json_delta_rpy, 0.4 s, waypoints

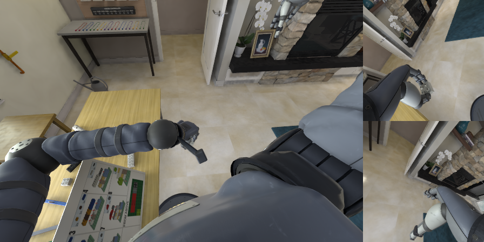R 480 -699 485, 0 0 -100, 69 -72 0, 96, tips 15 -12 123, 21 106 124, 4 106 125, -13 107 122, -28 104 102. L 304 -175 231, -1 -1 -100, -41 91 0, 25, tips 15 -27 124, 22 -67 125, 5 -66 125, -10 -43 56, -22 -42 51. Base. Head -29 54. Camera 118 -36 694, 51 -29 -81, -49 -87 0

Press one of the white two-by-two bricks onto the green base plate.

{"right": {"position": {"x": -2.7, "y": -0.8, "z": 2.0}, "rotation": {"roll": 0.4, "pitch": -0.2, "yaw": 0.0}}, "left": {"position": {"x": -1.5, "y": 0.6, "z": 0.7}, "rotation": {"roll": 0.5, "pitch": -0.4, "yaw": 0.5}, "grip": 0.10, "thumb": {"thumb_x": 5.4, "thumb_y": -41.0, "thumb_z": -19.1}, "index": {"index_x": -1.7, "index_y": 20.5, "index_z": -7.5}, "middle": {"middle_x": -0.3, "middle_y": 19.9, "middle_z": -9.2}, "ring": {"ring_x": -0.2, "ring_y": 0.6, "ring_z": -0.2}, "little": {"little_x": 0.3, "little_y": 0.0, "little_z": -0.1}}, "base": {"forward": -0.3, "left": 0.0, "turn_left": 3.0}}
